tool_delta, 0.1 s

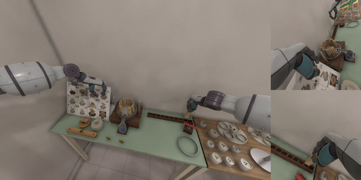R 418 571 489, 0 100 4, 23 -4 97, 2, tips 22 46 153, 33 70 154, 9 68 154. L -271 481 559, 0 100 1, -84 0 -54, 20, tips 22 -38 153, 33 -78 154, 9 -78 155. Base. Head 6 38. Camera 745, 0 62 79, 100 0 0

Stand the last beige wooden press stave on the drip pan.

R558488471501500499498t502521492i499492497m499491496 L500500501500500500501t500500500i500499500 B500500500
